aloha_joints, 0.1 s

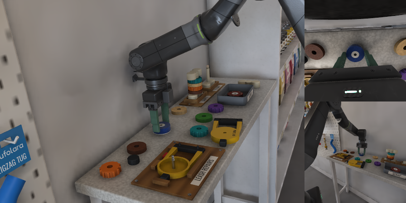R joints -23 46 65 0 69 0, 630 177 24, -1 0 -100, 40 -92 0, 57. Torso joints 352. Base. Camera -70 715 416, 76 -56 -34, -62 -78 -11
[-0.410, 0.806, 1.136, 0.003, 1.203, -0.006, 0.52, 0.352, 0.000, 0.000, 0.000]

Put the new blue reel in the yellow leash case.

[-0.412, 0.784, 1.121, 0.003, 1.240, -0.005, 0.43, 0.353, 0.000, 0.000, 0.000]
